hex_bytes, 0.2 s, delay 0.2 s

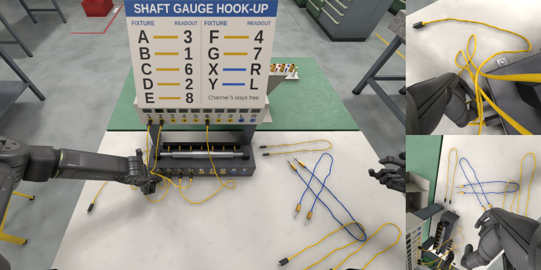R 438 438 233, -92 15 36, 17 99 1, 24, tips 13 14 90, 13 64 91, 5 37 62, -8 34 55, -18 33 50. L -173 717 315, 65 69 32, 67 -72 20, 0, tips 11 -33 90, 16 -46 92, 5 -38 52, -9 -36 47, -18 -35 43. Base. Head 0 53. Camera 752, 0 79 61, 100 0 0

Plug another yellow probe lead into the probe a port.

800800800800800800B4C800800800800800800800800800800800800800800800800800800800800800FFF800800800800800800800800800800800800800800800800800800800800
